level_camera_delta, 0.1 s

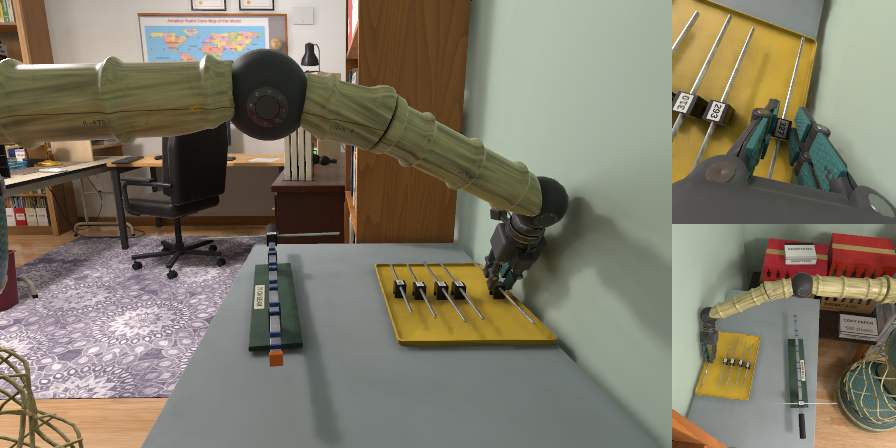R 345 330 839, 0 81 59, 100 -1 2, 23. Camera 383, 0 25 97, 100 0 0

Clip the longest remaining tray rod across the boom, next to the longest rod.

R500498501500500500477
